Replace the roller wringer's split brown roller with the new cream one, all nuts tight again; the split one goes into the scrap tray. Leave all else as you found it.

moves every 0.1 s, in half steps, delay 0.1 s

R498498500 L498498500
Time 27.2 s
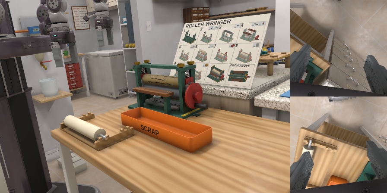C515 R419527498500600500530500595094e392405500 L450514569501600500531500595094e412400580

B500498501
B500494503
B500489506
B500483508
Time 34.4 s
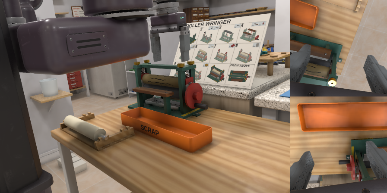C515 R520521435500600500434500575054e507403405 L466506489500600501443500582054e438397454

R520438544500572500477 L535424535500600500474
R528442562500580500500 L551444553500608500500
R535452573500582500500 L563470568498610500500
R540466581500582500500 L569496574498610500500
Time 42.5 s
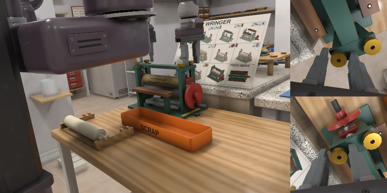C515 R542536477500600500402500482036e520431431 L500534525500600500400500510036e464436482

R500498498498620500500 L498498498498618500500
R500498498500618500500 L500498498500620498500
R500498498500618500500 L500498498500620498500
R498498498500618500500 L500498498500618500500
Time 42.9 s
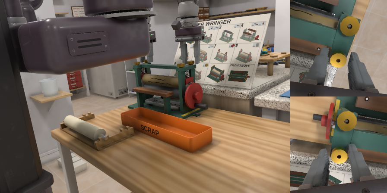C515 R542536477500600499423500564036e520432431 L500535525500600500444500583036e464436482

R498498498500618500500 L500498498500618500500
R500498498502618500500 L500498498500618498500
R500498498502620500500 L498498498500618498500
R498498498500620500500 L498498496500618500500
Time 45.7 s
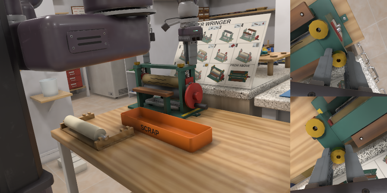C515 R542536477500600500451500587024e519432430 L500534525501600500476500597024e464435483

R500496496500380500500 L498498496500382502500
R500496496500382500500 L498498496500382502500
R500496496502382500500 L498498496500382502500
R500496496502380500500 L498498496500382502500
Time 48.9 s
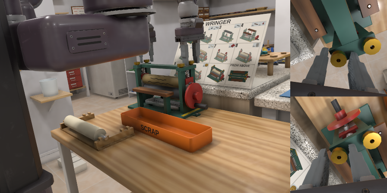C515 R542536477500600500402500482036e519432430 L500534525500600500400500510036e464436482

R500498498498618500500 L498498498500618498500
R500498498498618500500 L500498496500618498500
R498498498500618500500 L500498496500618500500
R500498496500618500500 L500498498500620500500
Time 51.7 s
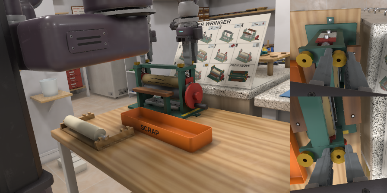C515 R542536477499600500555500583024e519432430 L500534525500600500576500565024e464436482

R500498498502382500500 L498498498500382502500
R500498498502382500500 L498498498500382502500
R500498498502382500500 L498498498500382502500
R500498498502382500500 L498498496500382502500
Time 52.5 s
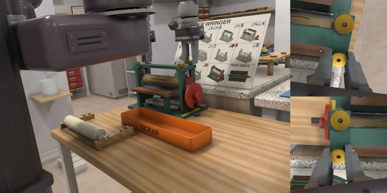C515 R542536477500600500408500539024e519432430 L500534526501600500422500563024e464436482

R502498496500382500500 L498498496500382502500
R502498496500382500500 L498498496500382502500
R502498496502382498500 L498498496500382502500
R502498496502382498500 L498498496500382502500
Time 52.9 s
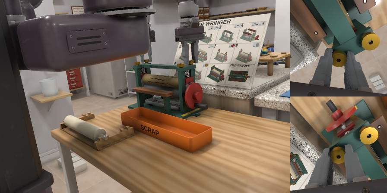C515 R542536477500600500417500445024e519432430 L500534526501600501405501470024e464436482

R502498496500382500500 L498498496498382502500
R502498496500382498500 L500498496498382502500
R502498498502382498500 L500498496500380502500
R502498498502382500500 L500498496500382502500
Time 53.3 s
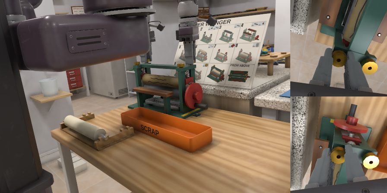C515 R542536477500600500489500401024e519432430 L500534525501600500462500407024e464436482

R502498498502382500500 L500498496500382502500
R502498498502382500500 L500498496500382502500
R502498498502388500500 L500498496500388502500
R502498498502400500500 L500498498500402502500
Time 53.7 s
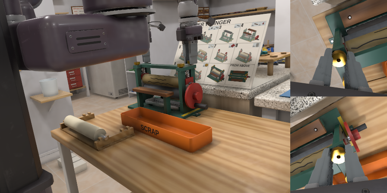C515 R542536477500600499560500420024e519432430 L500534525500600500535500406024e464436482

R502498498502430500512 L500498498500430502512
R502498498502468500500e502504500 L500498498500466500500e505498506
hold
hold
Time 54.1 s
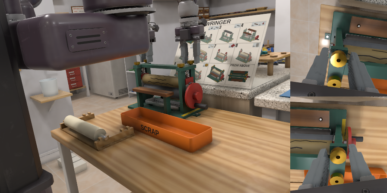C515 R542536477500600500582500442036e519432430 L500534525500600500563500423036e464435483

R498500496500522500500 L498498496500520500500
R498498498500560500500 L498496498500552500500
R498498498500592500500 L498498498500580500500
R500498498500610500500 L500498498500594500500
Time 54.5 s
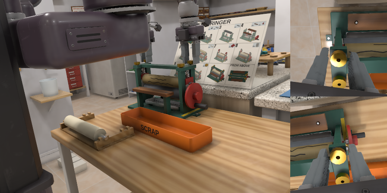C515 R542536477500600500554500416036e519432430 L500534525500600500534500406036e464435483

R500498498500616500500 L500498498500598500500
R500498498500618500500 L500498498500600500500
R498498496500618500500 L498498496500602498500
R498498496500618500500 L498498496500602498500
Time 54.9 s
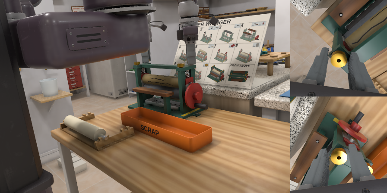C515 R542536477500600500471500404036e519432430 L500534525500600500462500408036e464435483

R498498498500618500500 L498498498500602500500
R500498498500618500500 L500498498500602500500
R500498498500618500500 L500498498498600500500
R500498498500618502500 L500498498498600500500
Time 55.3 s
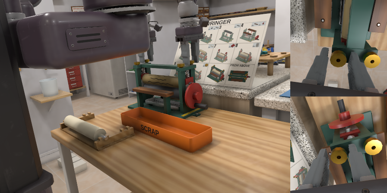C515 R542535477501600500408501461036e519432430 L500534525500600500409500459036e464435483

R500498498500618502500 L500498498500600500500
R500498498500618500500 L500498496500602498500
R498498496500618500500 L498498496500602498500
R498498496500618500500 L498498498500602500500
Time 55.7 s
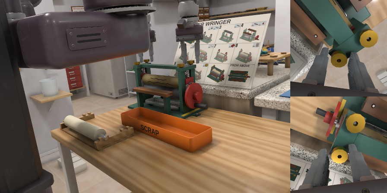C515 R542535477500600500411500546036e519432430 L500534525500600500405500532036e464435483

R500498498500618502500 L498498498500600500500
R500498500500618502500 L500498498500600500500
R500498498500620500500 L500498498500602500500
R498498496500618500500 L500498496500602500500
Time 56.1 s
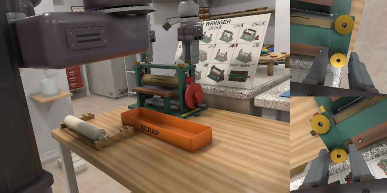C515 R542535477500600500479500598036e519432430 L500534525500600500453500588036e464435483

R498498496500618500500 L498498496500602500500
R498498498500618500500 L498498498500600500500
R500498498500618500500 L500498498500600498500
R500500498500618500500 L500498498500602498500
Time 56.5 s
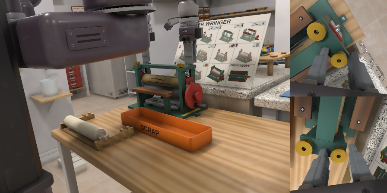C515 R542535477500600500570500572036e519432430 L500534525500600500535500594036e464435483

R500500498500610500500 L498496498500596500500
R498498498500598500500 L498496498500584500500
R500496498500570500500 L500498498500560500500
R500498498500534500500 L500498498500528500500
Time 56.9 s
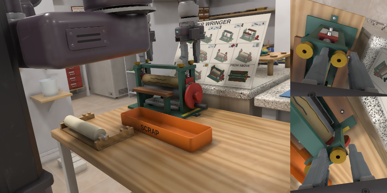C515 R542535477500600500598500518036e519432430 L500534525500600500578501563036e464436483

hold
hold
hold
R498498496502498500464 L500498498500498500464
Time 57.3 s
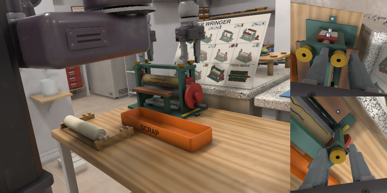C515 R542536477500600500599500517036e519432430 L500534525500600500578500563036e464436483

hold
hold
R500498498500500500500
L498498496
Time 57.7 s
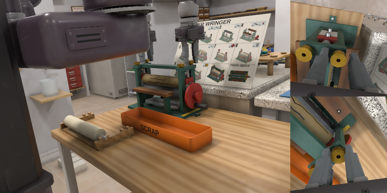C515 R542536477500600500598500517024e519432430 L500534525500600500577500563024e464436483

hold
R500498498500480500500 L498498496500482500500
R500498498500440500500 L498498496500450500500
R500498498500408500500 L500498496500422500500
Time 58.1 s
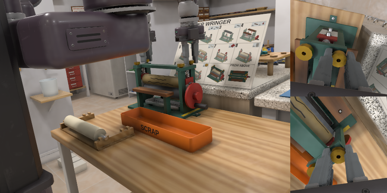C515 R542536477500600500589500545024e519432430 L500534525500600500560500580024e464435483

R500498498500390500500 L500498496500406500500
R500498498502384500500 L500498496500400502500
R500498498502382500500 L498498496500398502500
R500498498500382500500 L498498496500398502500
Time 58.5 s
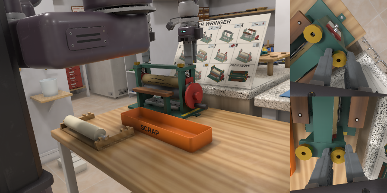C515 R542536477499600500536500593024e519432430 L500534525500600500500500600024e464435483

R500498498502382500500 L498498498500400502500
R500498498502382500500 L498498498500400502500
R500498496502382500500 L500498498502398502500
R500498496502382500500 L498498498502398502500
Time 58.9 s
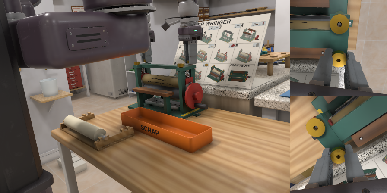C515 R542535477500600500451500587024e519432430 L500534525500600500432500573024e464435483

R500498496500382500500 L498498498500400502500
R500498496500382500500 L498498498500400502500
R500498496502382500500 L498498498502398502500
R500498496502382500500 L498498498502398502500
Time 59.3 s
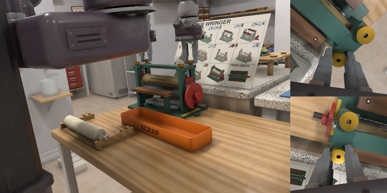C515 R542535478500600500402500518024e519432430 L500534525500600500400500507024e464435482

R502498496500382500500 L498498498500398502500
R502498496500380498500 L498498498500398502500
R502498496502382498500 L498498498500400502500
R502498496500382500500 L498498498500400502500
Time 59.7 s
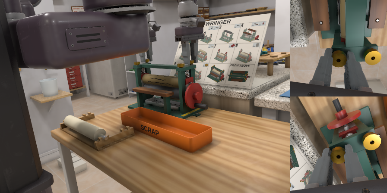C515 R542535478500600500423500436024e519432430 L500534525501600500422501437024e464435482

R502498496500382500500 L498498498500398502500
R502498496502382498500 L498498498500398502500
R502498496502382498500 L498498496500400502500
R502498498502382500500 L498498496500400502500
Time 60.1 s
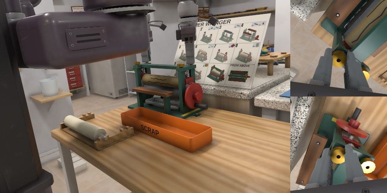C515 R542535477500600500500500400024e519432430 L500534525501600500486500401024e464435482

R502498498502382500500 L498498496500398502500
R502498498502388500500 L498498496498404502500
R502498498502402500500 L498498496498416502500
R502498498502430500512 L498498496500440502512
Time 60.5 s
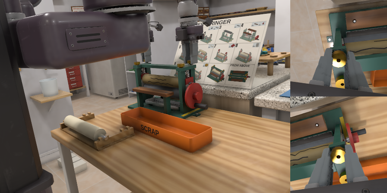C515 R542535477500600499572500431024e519432430 L500534525500600500553500415024e464435482

R502498498502466500500 L498498496500472502500
hold
hold
R500498498500524500500 L500498498500524500500
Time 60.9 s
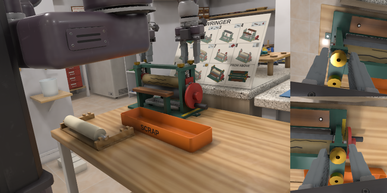C515 R542535477500600500581500441036e519432430 L500534525500600500561500421036e464435482

R500498498500566500500 L500498498500566500500
R498498498500598500500 L500498498500598498500
R498498498500612500500 L500498498498612498500
R500498498500618500500 L498498498500616500500
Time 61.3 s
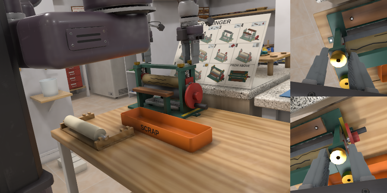C515 R542535477500600500532500405036e519432430 L500534525500600500505500400036e464436482

R500498498500620500500 L498498498500618500500
R500498498500618500500 L500498496500620498500
R498498498500618500500 L500498498500620498500
R498498496500618500500 L498498498500618500500
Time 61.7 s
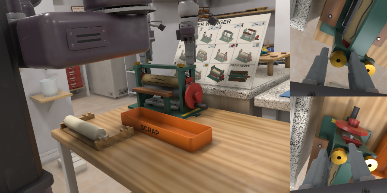C515 R542535477500600500448500415036e519432430 L500534525500600500426501433036e464435482

R498498496500618500500 L498498498500618500500
R500498498500620502500 L500498498498618500500
R500498498500618502500 L500496498498618500500
R500498498500618500500 L500498498500618500500
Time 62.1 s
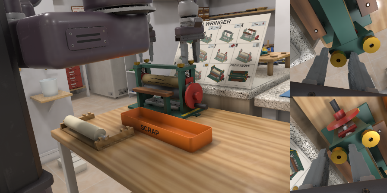C515 R542535477500600500401500486036e519432430 L500534525500600500401500514036e464436482

R500498498498618500500 L500498496500618498500
R498498498500618500500 L498498496500618498500
R498498496500618500500 L498498498500618500500
R498498496500618502500 L498498498500618500500
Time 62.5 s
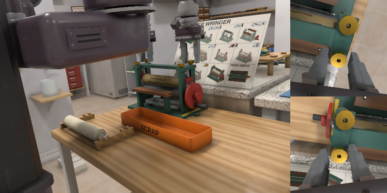C515 R542535477500600500426501567036e519432430 L500534525500600500447500585036e464436482

R500498498500618502500 L500498498500618500500
R500500498500618500500 L500498498500618500500
R500500498500618500500 L500498498500618500500
R498498498500614500500 L500496498500614498500
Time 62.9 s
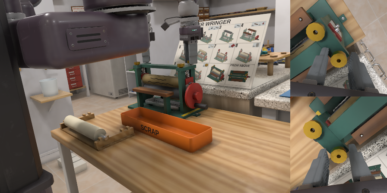C515 R542535477500600500504500600036e519432430 L500534525500600500531500595036e464436482

R500496498500606500500 L500498498500606498500
R500498498500580500464 L498498498500580500464
R500498498500540500500 L498498496500540500500
hold
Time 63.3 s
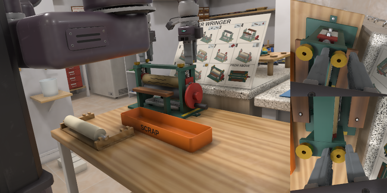C515 R542535477500600500558501582025e519432430 L500534525500600500578500563024e464436482

hold
R500498498502482500500 L500498496500480500500
R500498498502452500500 L500498496500450500500
R500498498500424500500 L500498496500418500500
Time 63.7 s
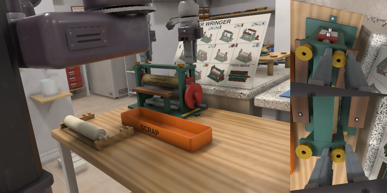C515 R542535477500600500545500590025e519432430 L500534525500600500567500574024e464436482

R498498498500404500500 L500496496500396500500
R498498498502394500500 L500496496500386502500
R498496498502390500500 L500496496500384502500
R500496496500388500500 L500496498500382500500
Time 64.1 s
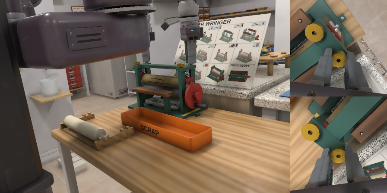C515 R542535477500600500471500596025e519431430 L500534525500600500492500600024e464436482

R500496496500390500500 L500496498500382500500
R500496496500390500500 L500494498500382502500
R500496496500388500500 L500494498500382502500
R500494496502388500500 L498494498502384502500
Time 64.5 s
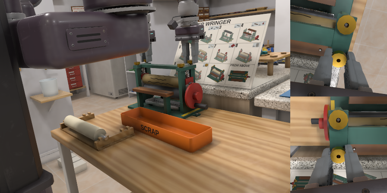C515 R542535478500600499410500544024e519432430 L500534525500600499419500558024e464436482

R500494496502390500500 L498494498502382502500
R502494496500390500500 L498494498502382502500
R502494496500388498500 L498494498502382502500
R502494496502390498500 L498492498500384502500
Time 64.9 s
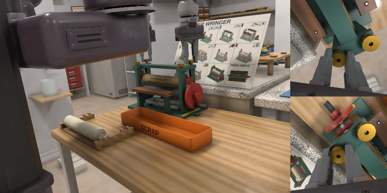C515 R542535478500600500411500455024e519431430 L500534525501600500406500465024e464435482

R502494496502390500500 L498492498500382502500
R502492496502390500500 L498492498500382502500
R502492496502390498500 L498492498500382502500
R502492496502390498500 L498492498500382502500
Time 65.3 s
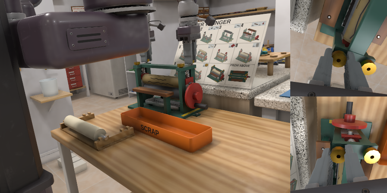C515 R542535477500600500462500407024e519431430 L500534525501600500457500410024e463435482

R502492496502388498500 L498490498500382502500
R502494498500400498500 L498494496500396502500
R502498498500424500500 L500498496500418502500
R500498498500452500500 L500500498500448502500
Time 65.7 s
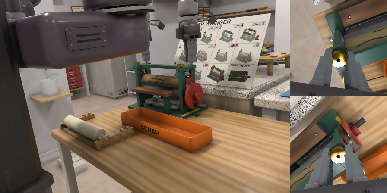C515 R542534477500600500532500405024e519431430 L500533525500600500530500405024e463435482

R500498498
R500498498500494500500 L500498498502494500500
hold
hold
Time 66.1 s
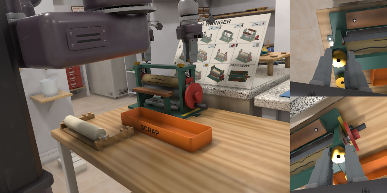C515 R542534477500600500541500409024e519431430 L500533525500600500540500408024e464435482

hold
R503476492500514500500 L495474492500514500500
R512454483500532500500 L490452483500532500500
R536446456500562500500 L473446452500560500500
R562456430500590500500 L454456422498586500500
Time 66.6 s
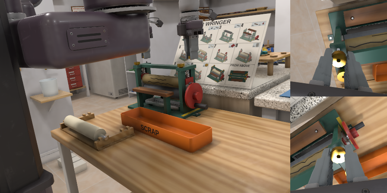C515 R546527474500600500518500402024e520425425 L497526521500600501517501401024e461427478

R578480412500606500500 L442478403498602500500
R584506408498610500500 L438508395498606502500
R582536412498612500500 L440538401498608502500
R577558418498612498500 L445562413498610502500
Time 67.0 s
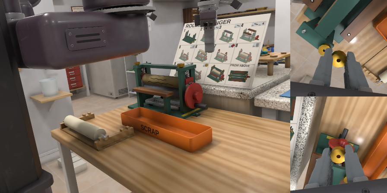C515 R560526457499600501450500413024e530422416 L486525503500600501452501412024e455416468

R568578429498612498500 L453582426498610500500
R557594440498612498500 L460596438498608500500
R544608452500614498500 L467606449498608500500
R532616461500612498500 L474610462498608500500
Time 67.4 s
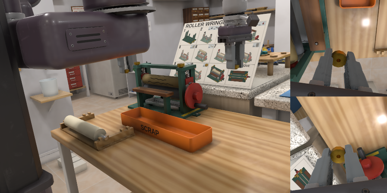C515 R574544443500600500402499478024e542435414 L478544489500600500403500474024e459425470

R523620472500612498500 L481614474500608498500
R516620480500610498500 L486616481500606498500
R507610489500598498500 L491604489500594498500
R501594494502580498500 L493586495500574498500
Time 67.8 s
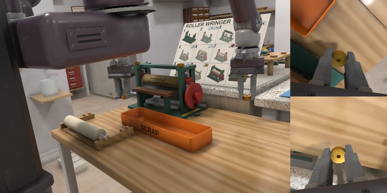C515 R579569438499600499417500556024e549456415 L474569483499600499413500550024e466446475

R500568498502548498500 L498560498502542498500
R498544498 L498538498502516498500
R496520498 L498516500
Le480512482
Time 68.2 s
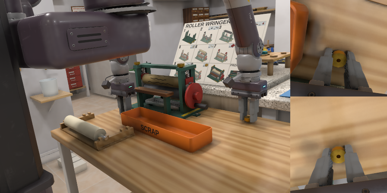C515 R579582437500600499437500577024e549465415 L474581483500600500430500572024e467455477

L500498500500498500500
Le485504485
Le485504487
Le485504487
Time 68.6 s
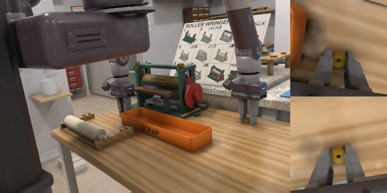C515 R579582437500600500437500577024e549465415 L474581483500600500430500571024e467455476

Le485504487
L498498500
L498498502
Le483506488
Le483506486
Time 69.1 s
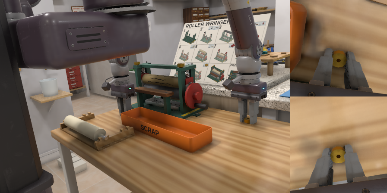C515 R579582437500600500436500577024e549465415 L474581484500600500429500571024e467455476

Le482506484
Le484504483
hold
hold
R498502498500500500514 L498500498500500500514
Le511500513
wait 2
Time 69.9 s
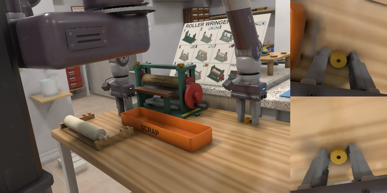C515 R579583437500600500437500577038e549466415 L474581484500600500430500571038e468455477

R498486500 L498486500
R498468500 L498464500500502500500
R496446500500512500500 L498442500500524500500
R494426501500534500500e498470498 L500426500500560500500e487432487
